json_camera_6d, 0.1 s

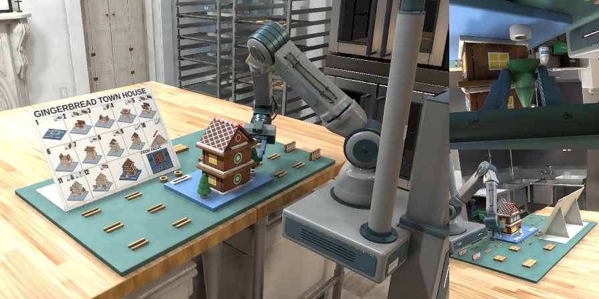R 93 22 1439, -21 78 -59, 97 9 -22, 33. Base. Camera 1547, 0 -93 -37
{"arm": {"position": [0.093, 0.022, 1.439], "rotation": [0.121, 0.622, 0.774, 0.971, 0.089, -0.223], "gripper": 0.033}, "base": [0.000, 0.000, 0.000]}

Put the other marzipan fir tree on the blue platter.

{"arm": {"position": [0.093, 0.022, 1.440], "rotation": [0.117, 0.626, 0.771, 0.971, 0.092, -0.221], "gripper": 0.031}, "base": [0.000, 0.000, 0.000]}
